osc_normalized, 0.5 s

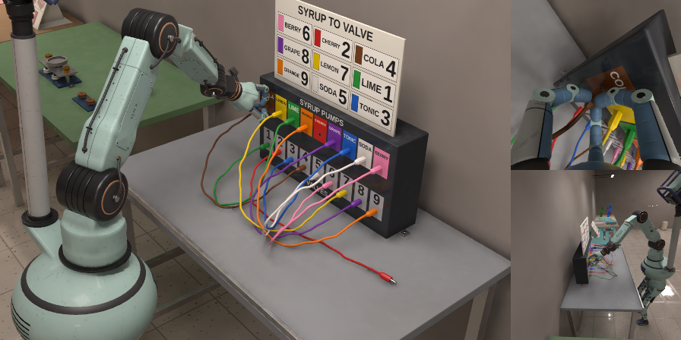R 651 233 207, 79 10 -60, 34 -89 30, 9, tips 0 -15 133, 6 3 127, -14 8 133. Base. Camera -477 -1204 1101, 52 68 -52, 79 -61 0

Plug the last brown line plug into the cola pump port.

[-0.090, 0.015, 0.010, -0.008, -0.010, -0.001, 0.99, 0.000, -0.003, 0.006, 0.006, 0.003, 0.006, -0.005, 0.002, 0.008, 0.000, 0.000, 0.000]
